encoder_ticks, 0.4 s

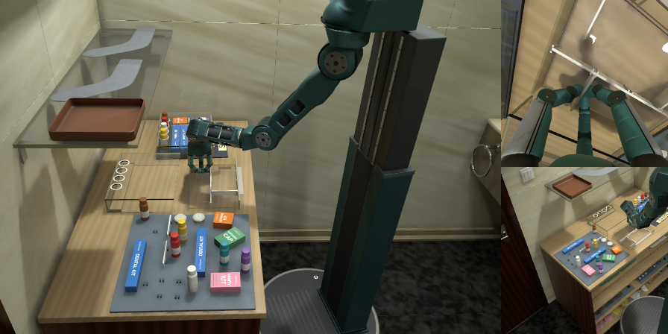R joints 37 27 58 -42 -70 -108, 411 -356 40, -5 -6 -100, 19 98 -7, 0, tips 0 -12 153, 6 3 152, -6 3 150. Torso joints 752. Base. Camera 626 1016 1014, -24 -79 -57, -96 26 4
2473,2361,2712,1565,1249,824,0,0,-12,153,6,3,152,-6,3,150,752,0,0,2048

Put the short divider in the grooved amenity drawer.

2474,2365,2683,1558,1268,841,5,0,5,143,-12,-7,138,10,-6,139,752,0,0,2048
